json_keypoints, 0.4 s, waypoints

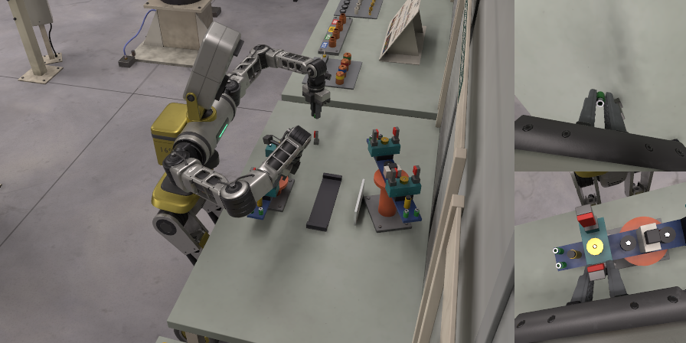R 322 -104 1004, -40 0 -92, -1 100 0, 21. L 347 396 939, 0 1 -100, 84 -55 0, 14. Base. Camera 743 -1414 2206, -26 72 -64, 95 30 -5
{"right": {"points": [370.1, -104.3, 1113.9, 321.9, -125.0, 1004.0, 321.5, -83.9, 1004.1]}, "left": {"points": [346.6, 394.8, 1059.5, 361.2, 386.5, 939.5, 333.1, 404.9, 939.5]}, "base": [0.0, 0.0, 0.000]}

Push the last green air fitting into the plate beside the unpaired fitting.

{"right": {"points": [371.1, -104.6, 1123.7, 322.2, -131.9, 1013.9, 322.3, -75.8, 1014.2]}, "left": {"points": [323.0, 283.4, 1093.2, 330.2, 277.2, 973.1, 314.4, 290.2, 973.2]}, "base": [-0.3, 0.1, 0.000]}
